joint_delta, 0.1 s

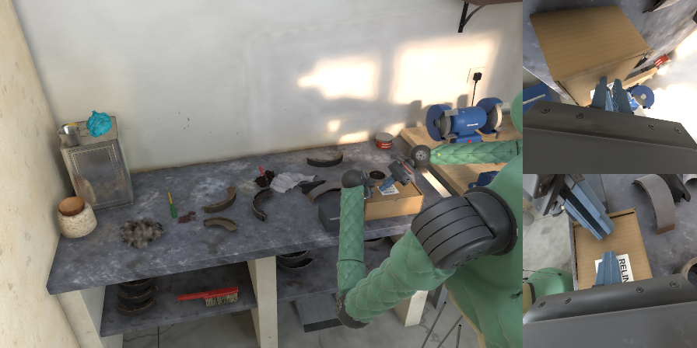R joints 59 49 -82 99 -83 40 -46, 776 -134 115, 16 69 -70, 98 -19 4, 0. L joints 21 7 -27 99 -137 71 98, 784 -77 117, 34 -68 -65, 79 -16 59, 12. Torso joints 825. Base. Camera -414 845 1209, 78 -28 -57, -36 -93 -4

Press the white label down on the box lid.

R492519507503515505477500 L500500498497495500500501
